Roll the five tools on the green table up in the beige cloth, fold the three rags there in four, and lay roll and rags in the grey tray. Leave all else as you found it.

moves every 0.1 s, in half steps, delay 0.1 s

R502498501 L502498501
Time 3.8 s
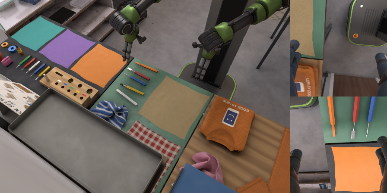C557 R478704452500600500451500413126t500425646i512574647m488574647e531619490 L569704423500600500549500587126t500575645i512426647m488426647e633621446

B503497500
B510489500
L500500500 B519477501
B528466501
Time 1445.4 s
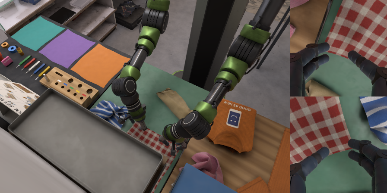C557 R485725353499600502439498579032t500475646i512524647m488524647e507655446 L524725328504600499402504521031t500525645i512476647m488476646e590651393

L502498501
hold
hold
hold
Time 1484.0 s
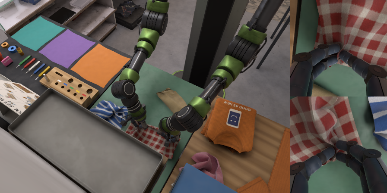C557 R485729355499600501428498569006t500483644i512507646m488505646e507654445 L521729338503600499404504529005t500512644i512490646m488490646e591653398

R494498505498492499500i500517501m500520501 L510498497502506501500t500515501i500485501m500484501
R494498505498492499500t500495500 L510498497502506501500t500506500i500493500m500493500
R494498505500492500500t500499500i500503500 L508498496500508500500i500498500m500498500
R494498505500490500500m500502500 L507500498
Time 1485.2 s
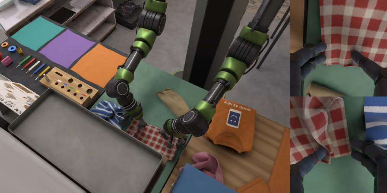C557 R482729357499600500418499558042t500470645i512529647m488529647e504653444 L524729336501600499408502540042t500530645i512471646m488471646e592653396

hold
hold
R502488501 L502488501
R502476501 L502476501
R502466501 L502464501
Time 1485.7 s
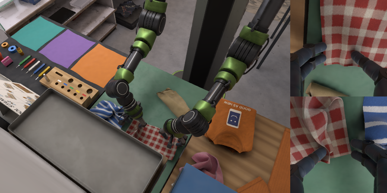C557 R482727357499600500419499558042t500470645i512529647m488529647e504653444 L524728336501600499408502539042t500530645i512471646m488471646e592653396

R500460503 L502462501
R500458507497500500500 L504460505498500503500
R499454512495500504500 L507458508496500505500
R497452523492500504500 L512456514494500505500
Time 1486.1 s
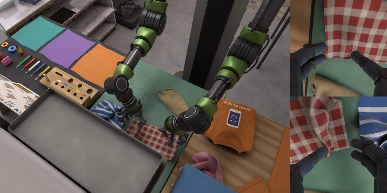C557 R481721358499600499418500558042t500470645i512529647m488529647e505655447 L525721336500600498408501540042t500530645i512471646m488471646e594655399

R494448531491500506500 L515456519494500505500
R491444541492500504500 L519456525491500506500
R489444544492500504500 L521458526492500507500
R492460534 L517470520495500504500
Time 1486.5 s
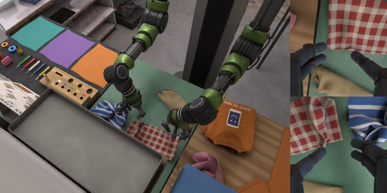C557 R480712363496600494418500558042t500470645i512529647m488529647e507658453 L527714339497600494408500539042t500530645i512471646m488471646e598657403

hold
hold
hold
hold
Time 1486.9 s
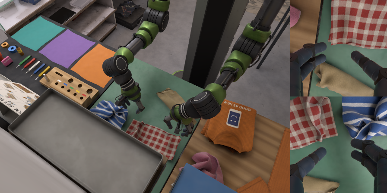C557 R479709366496600493418501558042t500470645i512529647m488529647e508659457 L529712341496600492408499539042t500530645i512471646m488471646e600659406

hold
R512508487503496500500t500508500i500495500m500495500 L514490505497502500500
R522518471504494498500t500510500 L524484508496502502500
R529526459507492498500t500505500i500495500m500495500 L534480508495504504500
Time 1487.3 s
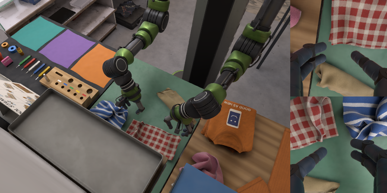C557 R480710365496600493418501557037t500473645i512527647m488527647e508659456 L530711341496600492408500540042t500530645i512471646m488471646e600659407

R529528459507492498500t500505500i500495500m500495500 L537480508494502505500
R526528462505492496500i500495500m500495500 L540480507492502504500
R523526467505492496500t500502500i500499500m500499500 L540478510493502502500
R519526475505492496500t500507498i500495499m500495499 L542478511493504502500
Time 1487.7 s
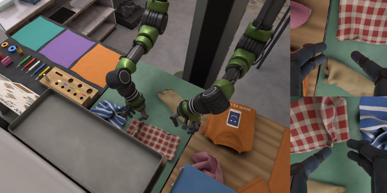C557 R485716357498600498415500552024t500480645i512521647m488521647e506655447 L537707342493599487409499541042t500530645i512471646m488471646e606662413

R515524476504492498500t500503499i500498499m500498499 L542478511493504502500
R513524482t500507497i500494498m500494498 L546480512493504502500
R511524486501496498500t500497501i500500501m500500501 L549480512493504502500
R508524489m500500501 L552480511493504502500
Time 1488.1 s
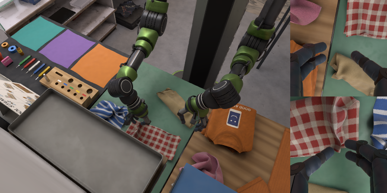C557 R487720353500600500413500549016t500485644i512517645m488517646e505652441 L544704344491598483410499544042t500530645i512471646m488471646e611664418

R507524490i500502501 L553480513493502502500
R506522492 L550480513493502502500
R504518495 L550482513493504502500
R503518500 L546484512
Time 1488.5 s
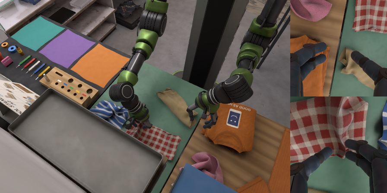C557 R489724351500600500413500549021t500480645i512519647m488519647e505650438 L553700346489597479411499545042t500530645i512471646m488471646e616665424

R502516501 L544486511496504502500
R502514501 L540488510497504500500
R502514501 L538488509494504501500
R500512503 L537490508
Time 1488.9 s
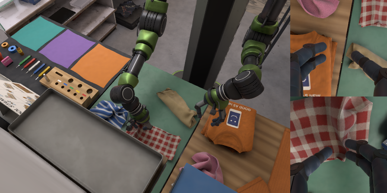C557 R489727351500600500413500549021t500480645i512519646m488519647e504649438 L560698347487597477412500548042t500530645i512471646m488471646e618665428

R500510503 L534492508497504500500
L522494507
R500502500
L503498502498500499500
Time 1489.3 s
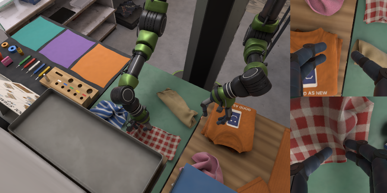C557 R489729351500600500413500549021t500480645i512519646m488519647e504649437 L565697348486596476413500549042t500530645i512471646m488471646e619665430

hold
hold
R499498504t500495500i500504500m500504500
R495498506t500487500i500512500m500513500
